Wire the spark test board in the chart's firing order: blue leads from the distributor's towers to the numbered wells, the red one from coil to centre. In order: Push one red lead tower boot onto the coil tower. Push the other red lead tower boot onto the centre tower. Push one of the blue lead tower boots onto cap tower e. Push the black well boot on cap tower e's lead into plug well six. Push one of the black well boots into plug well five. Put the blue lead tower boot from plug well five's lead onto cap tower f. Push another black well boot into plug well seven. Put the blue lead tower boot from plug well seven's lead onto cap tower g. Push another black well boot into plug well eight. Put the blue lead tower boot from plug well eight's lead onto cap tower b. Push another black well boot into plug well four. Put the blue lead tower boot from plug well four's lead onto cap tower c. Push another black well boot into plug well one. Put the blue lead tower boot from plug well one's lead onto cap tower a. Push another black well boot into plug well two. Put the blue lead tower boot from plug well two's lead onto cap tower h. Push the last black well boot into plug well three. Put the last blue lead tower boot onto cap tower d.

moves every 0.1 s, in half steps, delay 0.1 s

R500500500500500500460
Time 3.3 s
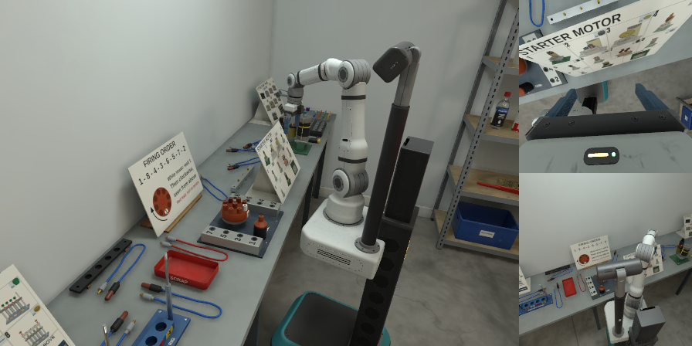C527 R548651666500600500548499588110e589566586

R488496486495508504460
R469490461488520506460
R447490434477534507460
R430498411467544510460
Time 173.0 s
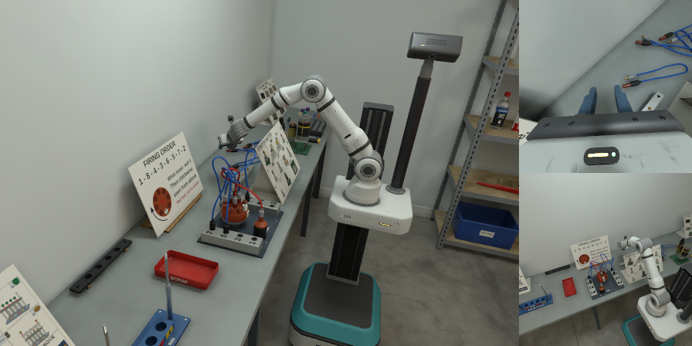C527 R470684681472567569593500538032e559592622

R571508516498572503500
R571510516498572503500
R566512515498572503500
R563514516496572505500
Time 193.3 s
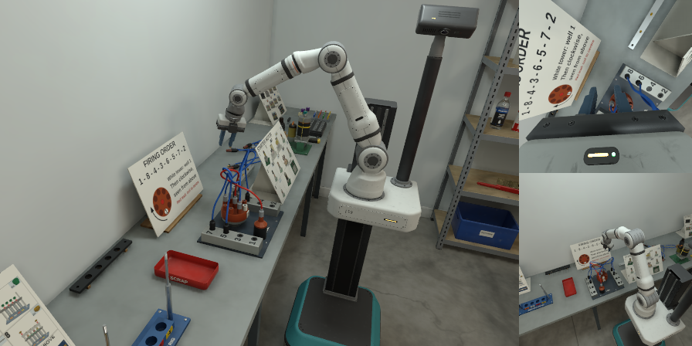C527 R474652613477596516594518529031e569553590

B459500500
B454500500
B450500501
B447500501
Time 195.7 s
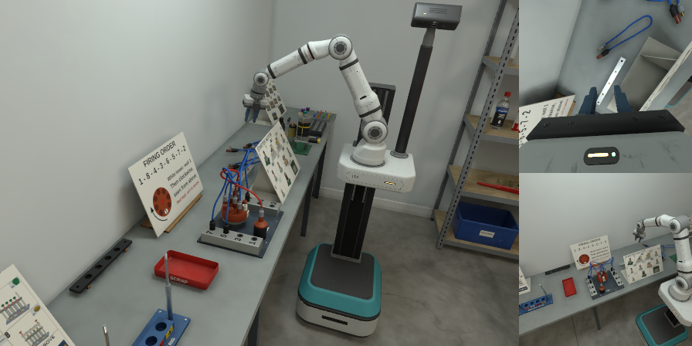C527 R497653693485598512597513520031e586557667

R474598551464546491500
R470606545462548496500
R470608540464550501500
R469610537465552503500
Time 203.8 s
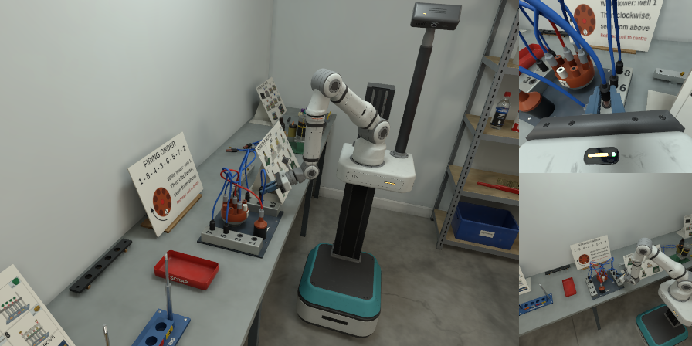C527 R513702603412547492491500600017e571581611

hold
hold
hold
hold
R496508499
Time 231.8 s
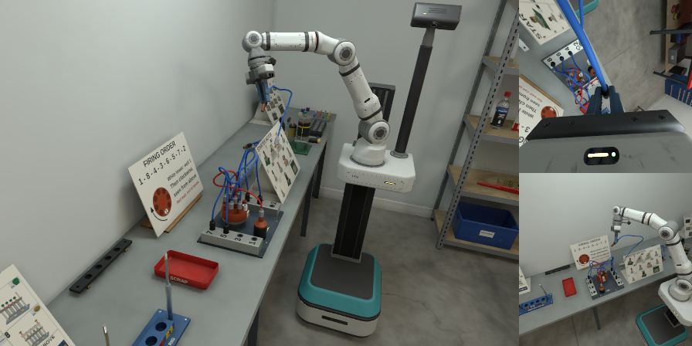C527 R512601601527589464571456445013e587556641

hold
hold
hold
B504500500
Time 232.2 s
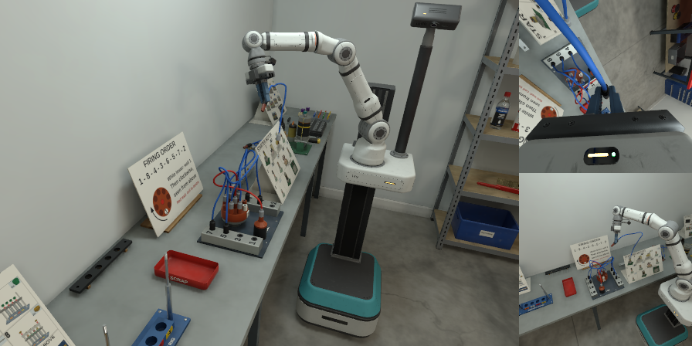C527 R512601601527589464571456445013e587556641

B512500500
B522500500
B531500500
B539500500
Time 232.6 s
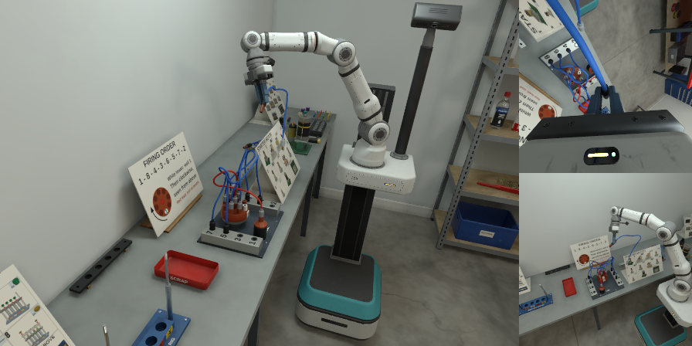C527 R510601594527589464571456445013e584556634

B545500500
B548500500
B549500500
B548500500
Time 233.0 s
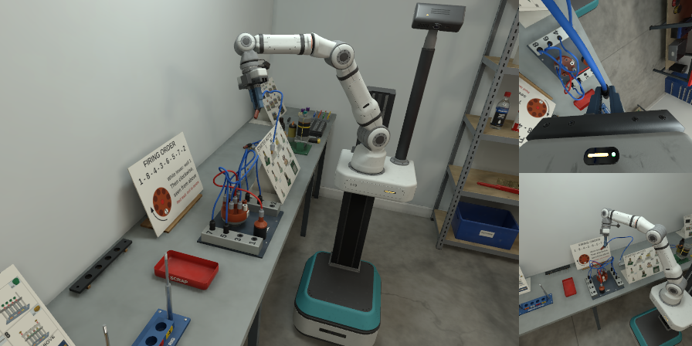C527 R504601576527589464571456445013e579556616

B544500500
B537500500
B528500500
B518500500
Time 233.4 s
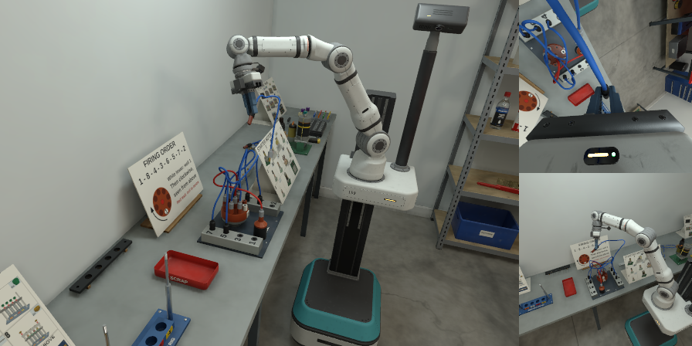C527 R499602561528589464571456445013e574556601

hold
hold
hold
hold
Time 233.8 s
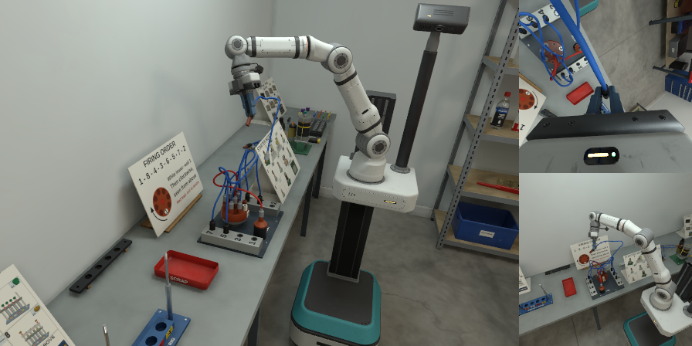C527 R499601560527589464571456445013e574556599

hold
hold
hold
hold
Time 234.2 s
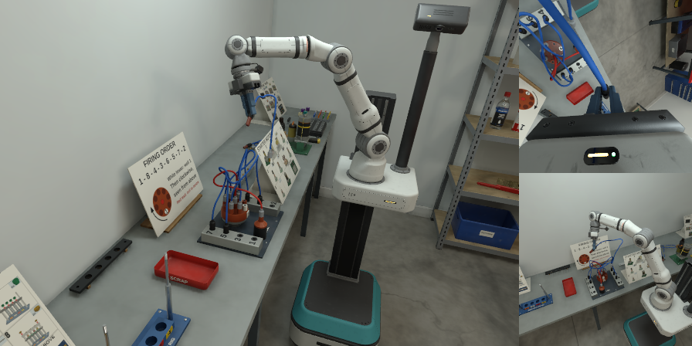C527 R499601559527589464571456445013e574556599

hold
hold
hold
hold
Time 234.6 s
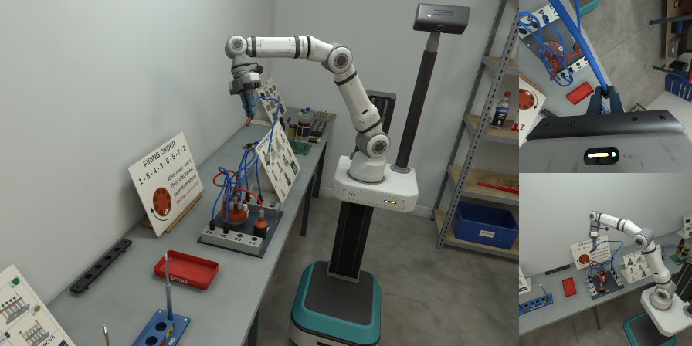C527 R499601559527589464571456445013e574556599

hold
hold
hold
hold
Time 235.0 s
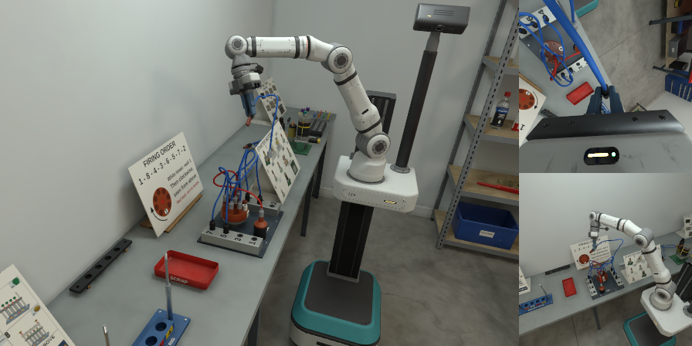C527 R499601559527589464571456445013e574556599

hold
hold
hold
hold
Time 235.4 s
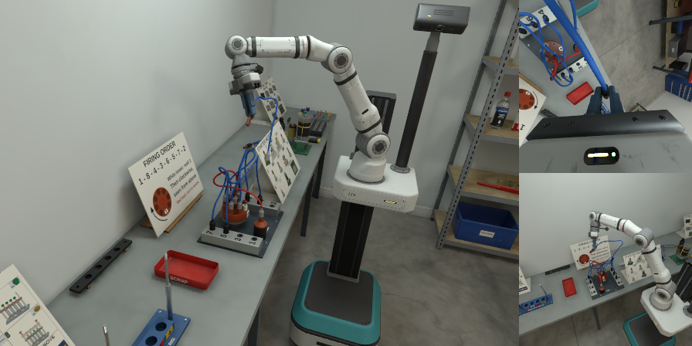C527 R499601559527589464571456445013e574556599

hold
hold
hold
hold
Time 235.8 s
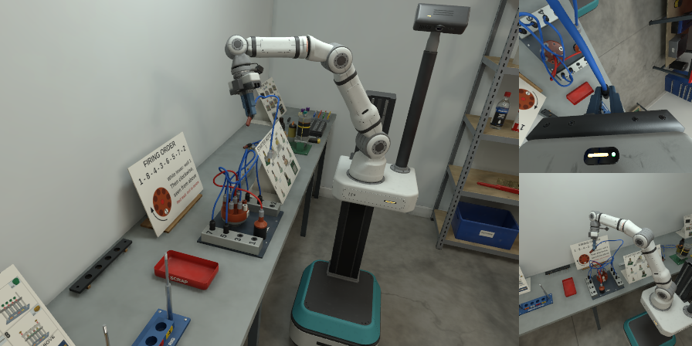C527 R499601559527589464571456445013e574556599

hold
hold
hold
hold
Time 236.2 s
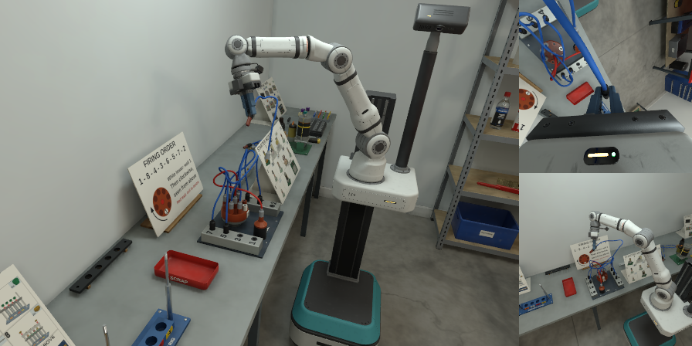C527 R499601559527589464571456445013e574556599

hold
hold
hold
hold
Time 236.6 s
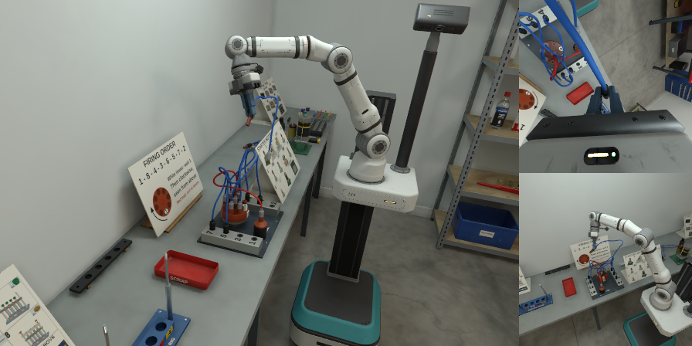C527 R499601559527589464571456445013e574556599

hold
hold
R503500500501500498500
R514498501506496492500
R529500502512490484500
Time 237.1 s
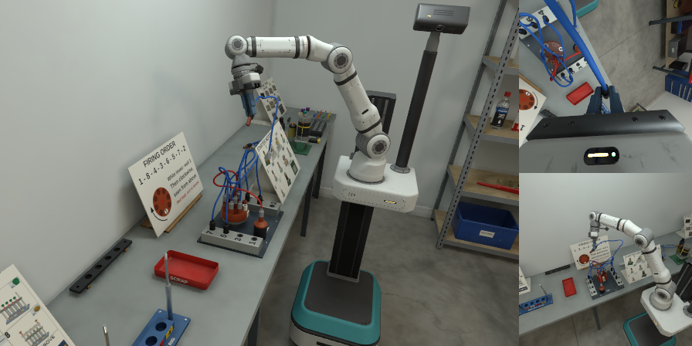C527 R500601559529589466570455445013e574556599

R545522497522484474500
R553550490532484471500
R541586486536490482500
R521612489535496497500
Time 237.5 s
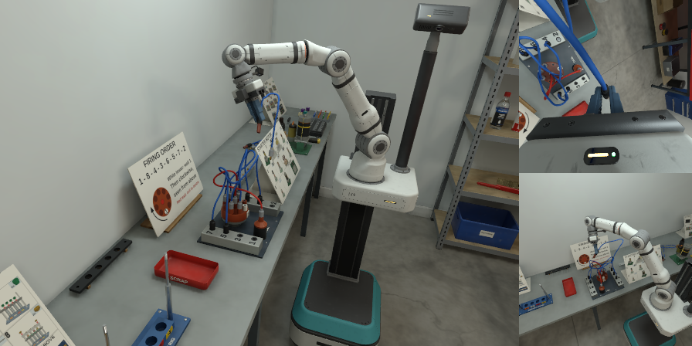C527 R509611558546588486568455442013e571559593

R504626495530500510500
R491628498525500519500
R486628499523498523500
R484626495522492524500
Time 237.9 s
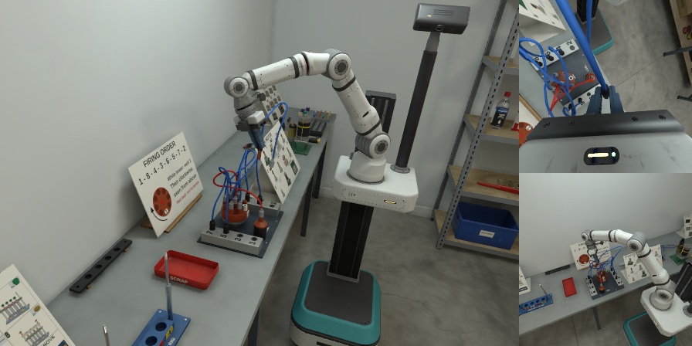C527 R508637557537593504572474436013e571560588

R484624488521488519500
R484620478523484513500
R487618467525482504500
R490616460526480499500
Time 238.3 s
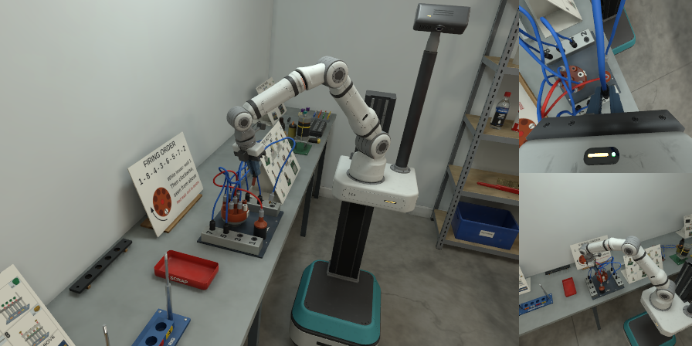C527 R505662553527594522580491441013e565568578

R497612458528480493500
R502608454529482492500
R508604456530482490500
R512596458530484490500
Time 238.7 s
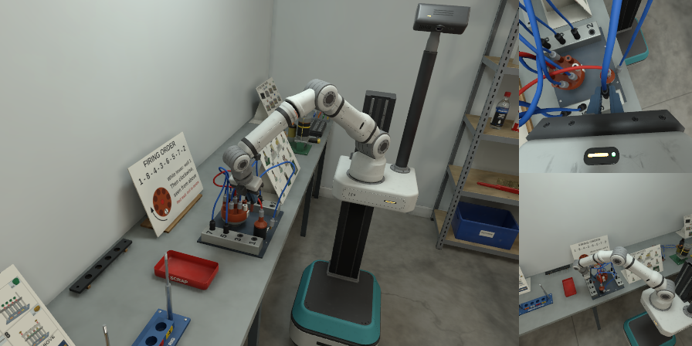C527 R505684544528585544587497451013e557588563

R515582467526486492500
R515570474520490493500
R511554486514492495500
R506542495507496498500
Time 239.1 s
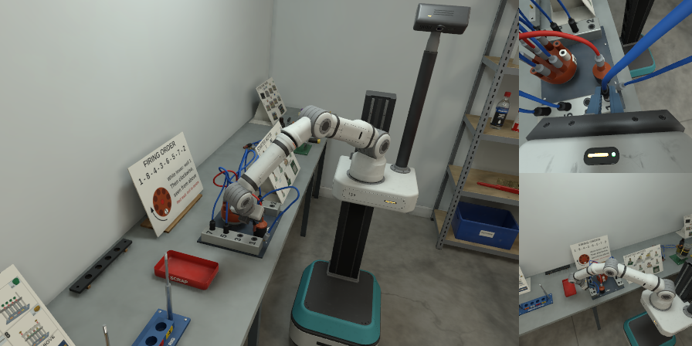C527 R508699538528576559591500458013e554605552

R506522499503498500500
hold
hold
hold
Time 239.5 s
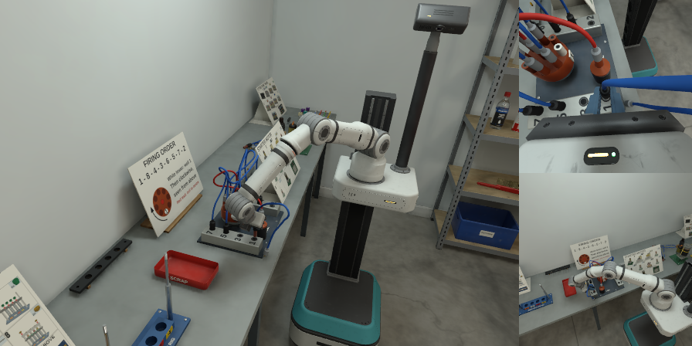C527 R509702538527575560591500459017e554607551

hold
hold
hold
hold
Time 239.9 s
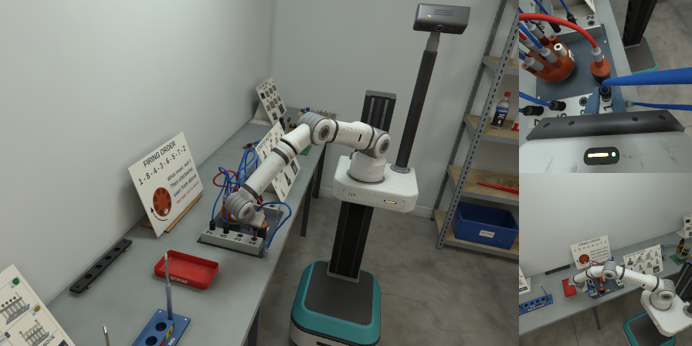C527 R508702538527575560591500459020e554607551

hold
hold
hold
R499510502
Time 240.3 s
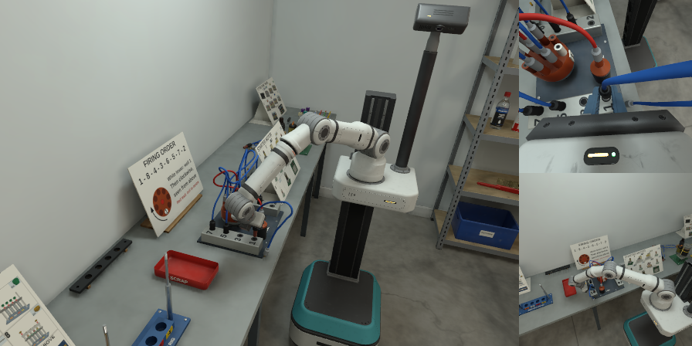C527 R508702538527575560591500459020e554607551

R496520505
R496522505
R497514500
R501512498
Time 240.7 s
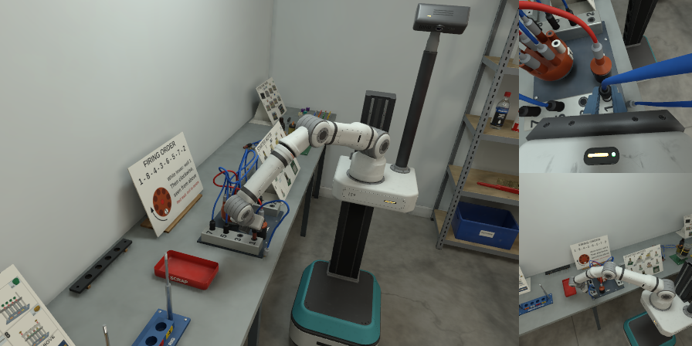C527 R508706539527575560591500459020e553610551

R501512498
R500510500
hold
hold
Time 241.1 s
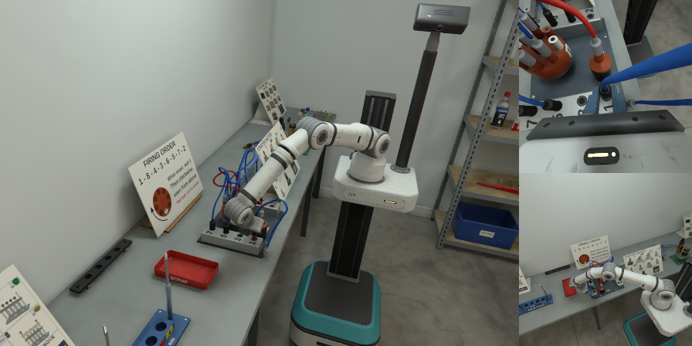C527 R508708539527575560591500459020e553611550

hold
R500506500
R500516500
R500522500
R500526500
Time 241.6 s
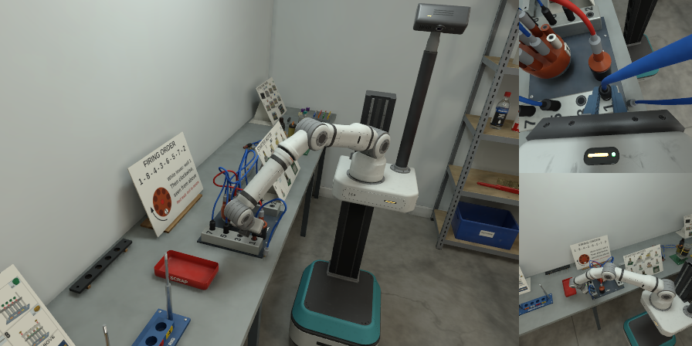C527 R508710539527575560591500459020e552613550

R499530502
R500530503
R502536504
R501540506
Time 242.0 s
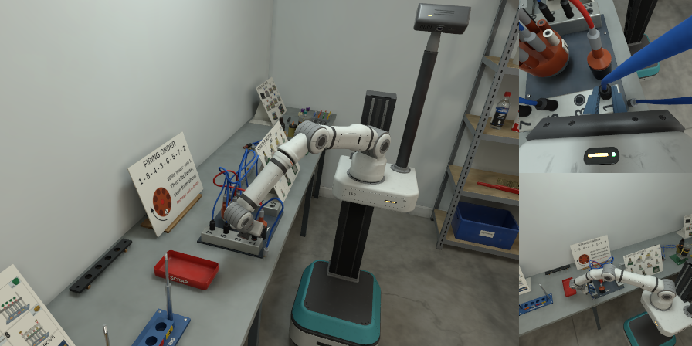C527 R508713539527575561591500459020e552616550

R501528506
hold
R500512503
R499500502
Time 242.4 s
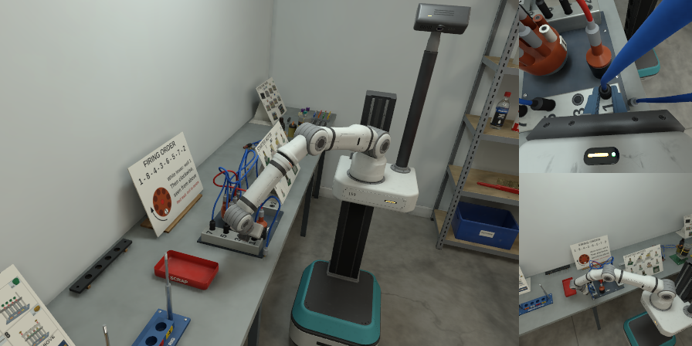C527 R508714539528575561591500459020e552617550

R499498502
hold
hold
R500498500499500502510
R498498499499500502509
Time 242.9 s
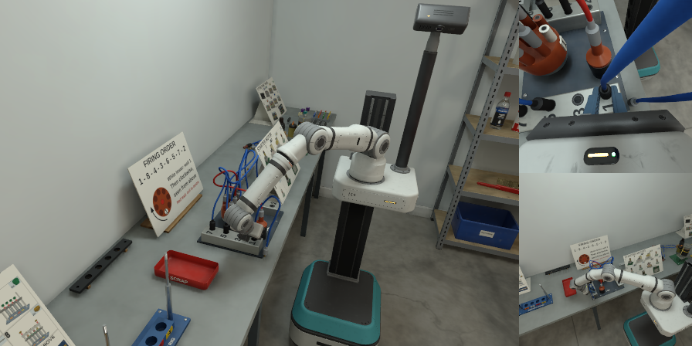C527 R508714539527575560591500459020e552616550

hold
hold
R500502500500500500500
hold
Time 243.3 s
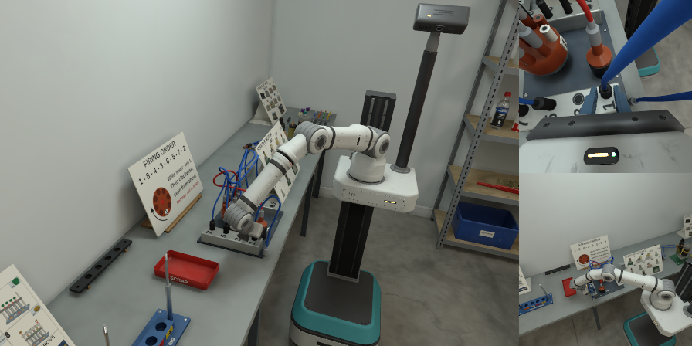C527 R508714538527575560591500459029e552616550

R500498500
R500494497
R496488492
R492478481
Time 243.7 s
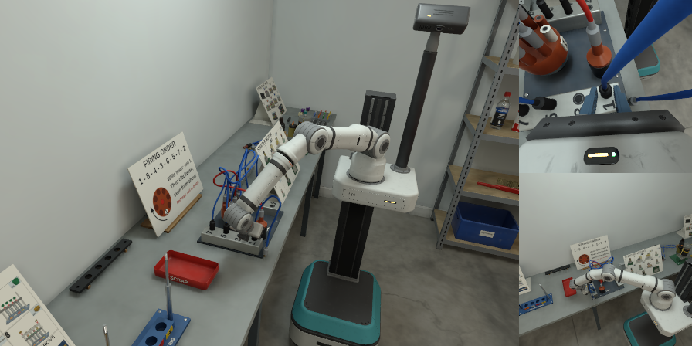C527 R507713538527575560591500459029e552616550

R490466467496496499500
R489456449488492496500
R497460438475484493500
R511476430462474491500
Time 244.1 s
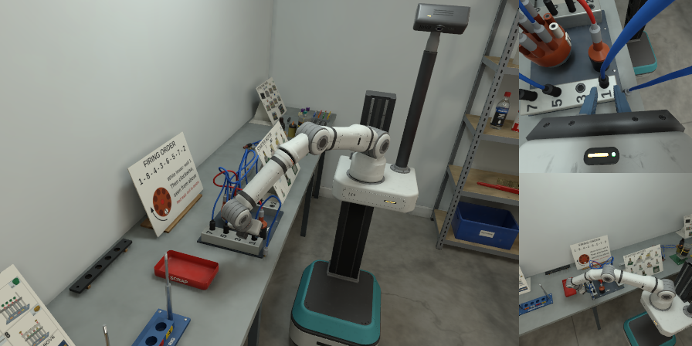C527 R506705528526579555593495464029e554614548

R523490430452466491500
R533496430448464493500
R538498434447464497500
R544498433447464500500
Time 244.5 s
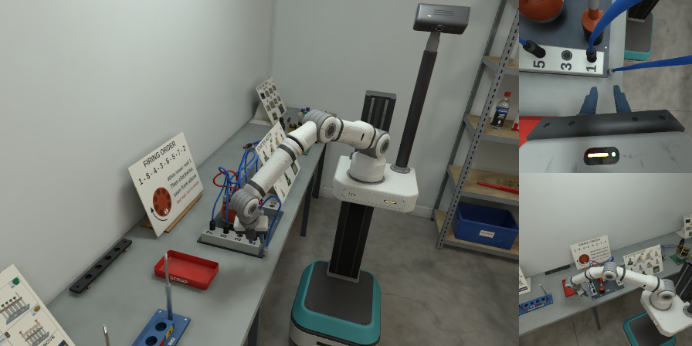C527 R512704514519593530598482492029e560600549

R547498435448462503500
R552500439448462508500
R556504447449462514500
R561506456453462519500
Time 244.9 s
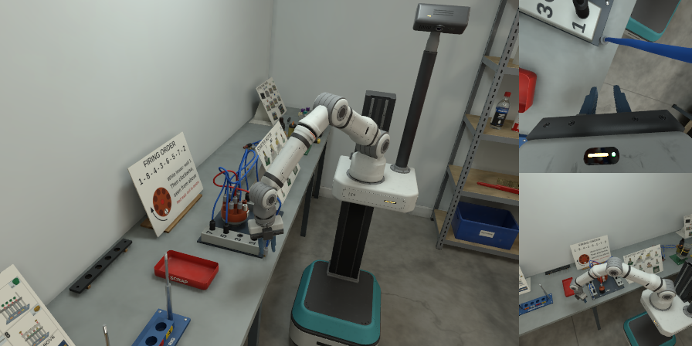C527 R522704502510600499596491525029e568586551

R561512469458462526500
R559518485463462535500
R552522507474462543500
R544522528485464549500
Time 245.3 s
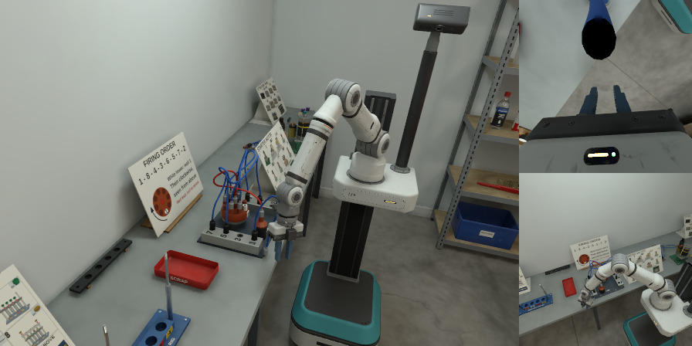C527 R534708498491596475585521549029e576576553

R530520540497466550500
R515518549509470547500
R503514552518474546500
R494512558526476548500
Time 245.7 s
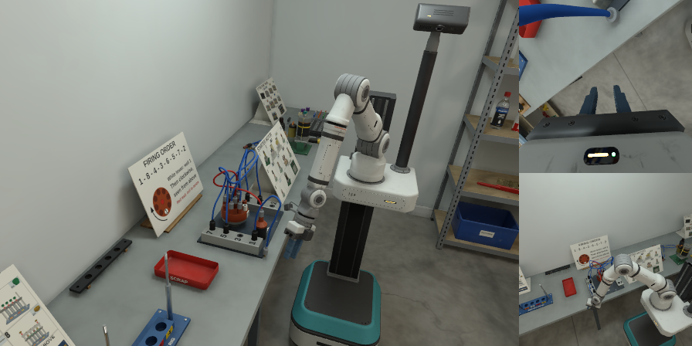C527 R538711507465590473561543566029e582573551

R486508557534472551500
R480506553542472550500
R475506549549474545500
R474506541554476538500
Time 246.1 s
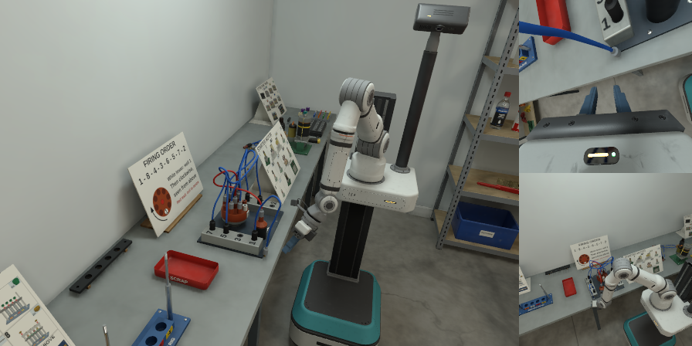C527 R535713518440579488532538587029e585577546

R475504533556478535500
R479504527554482528500
R483506522549486522500
R484510518537492514500
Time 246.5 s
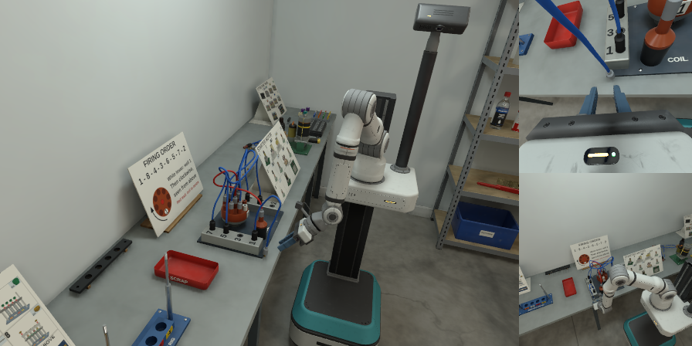C527 R530714524425566506515508599029e586584539

R482512514528496509500
R487510510516498505500
R495504504506498502500
hold
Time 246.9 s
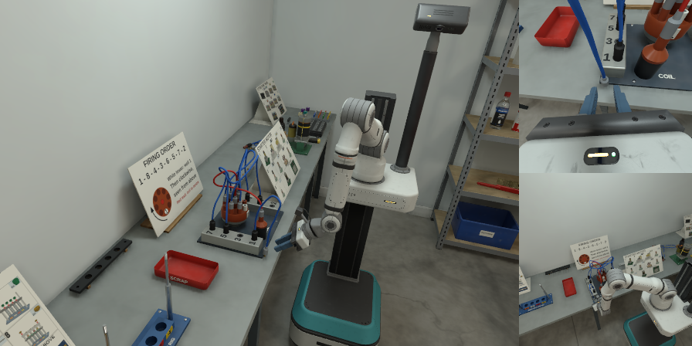C527 R528716526423562513513495599029e584588536

hold
R500500500
hold
hold
R500502500
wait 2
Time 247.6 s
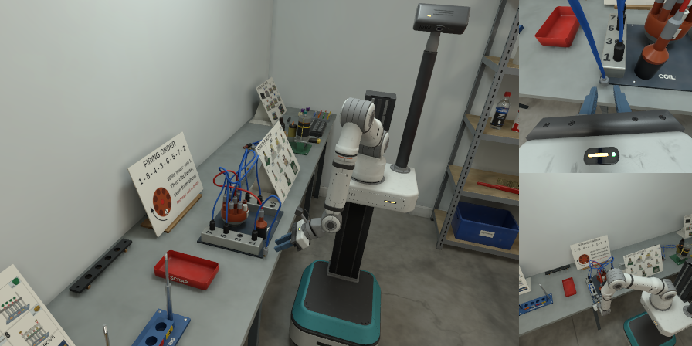C527 R528716526423562513512495599029e584589536

hold
R473514502500500503500
R452530504
R448536506500500503500
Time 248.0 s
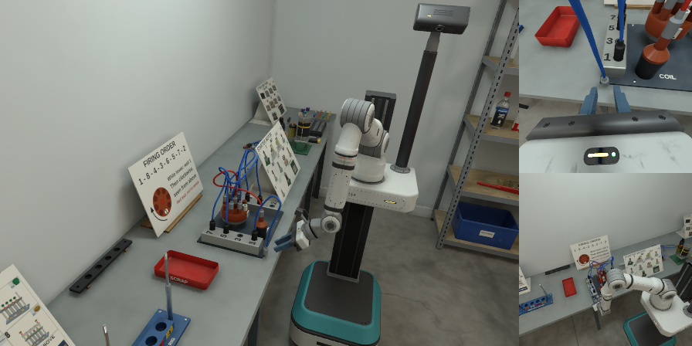C527 R525718526422561513513495599029e581592536

R461528505
R476518505
R483512502
R492506501
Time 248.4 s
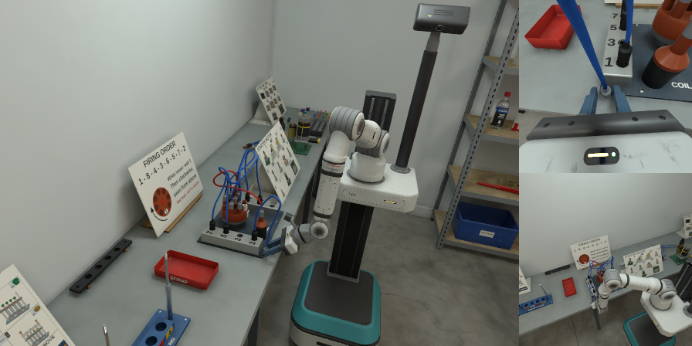C527 R517723527421560513512495599029e576597536

hold
hold
R500498500500500500471
hold
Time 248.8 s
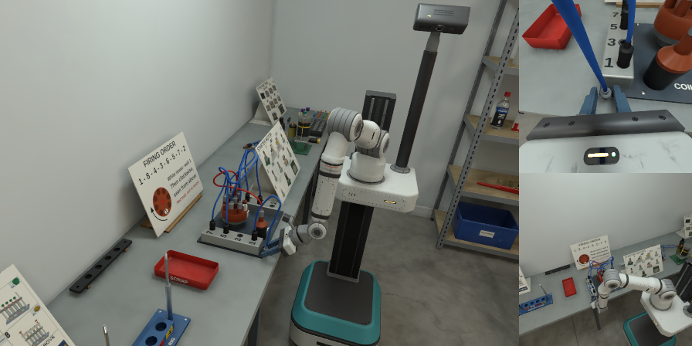C527 R517723527421560513512495599029e576597536

hold
R500500500
hold
hold
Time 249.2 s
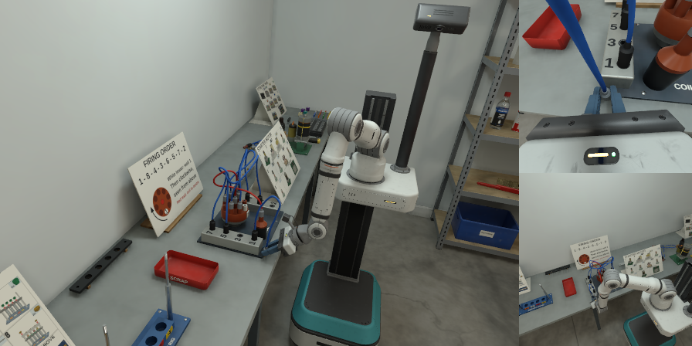C527 R517723527421560513513495599017e576597536

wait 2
R507478498
R513454500498500499500
R520428510494498491500
R521420529491494483500
R522422554487490470500
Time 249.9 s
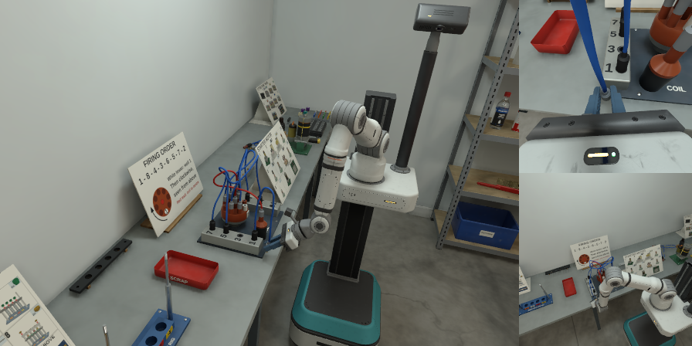C527 R520713528424564510511497599017e579583544

R529434577484486462500
R534448597486488462500
R533460608491490468500
R509474613499494484500
